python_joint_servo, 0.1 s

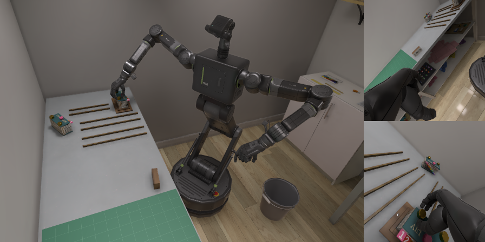R joints 43 110 -77 109 67 -22 41, 301 -581 922, -1 1 -100, 95 -33 -1, 30, tips 15 24 125, 24 69 126, 6 69 125, -10 40 66, -22 39 59. L joints 43 100 -59 118 115 -42 -44, 327 377 967, 0 0 -100, -64 77 0, 52, tips 15 -1 124, 15 -93 125, 6 -44 74, -9 -40 66, -21 -39 60. Torso joints 337. Base. Camera 1196 576 1811, -66 -45 -61, -60 80 6
right.servo_j([0.749, 1.926, -1.341, 1.900, 1.162, -0.381, 0.724])
right.gripper.move(0.030)
right.move_thumb(0.015, 0.024, 0.125)
right.move_index(0.024, 0.069, 0.126)
right.move_middle(0.006, 0.069, 0.125)
right.move_ring(-0.010, 0.040, 0.066)
right.move_little(-0.022, 0.039, 0.059)
left.servo_j([0.748, 1.742, -1.022, 2.061, 2.004, -0.737, -0.769])
left.gripper.move(0.052)
left.move_thumb(0.015, -0.001, 0.124)
left.move_index(0.015, -0.093, 0.125)
left.move_middle(0.006, -0.044, 0.074)
left.move_ring(-0.009, -0.040, 0.066)
left.move_little(-0.021, -0.039, 0.060)
torso.move(0.337)
base.move(0.000, 0.000, 0.000)

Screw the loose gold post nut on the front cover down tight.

right.servo_j([0.657, 1.933, -1.290, 1.836, 1.633, -0.282, 0.141])
right.move_middle(0.006, 0.068, 0.125)
right.move_ring(-0.010, 0.040, 0.065)
left.servo_j([0.749, 1.743, -1.022, 2.061, 2.004, -0.737, -0.769])
left.move_thumb(0.015, 0.000, 0.124)
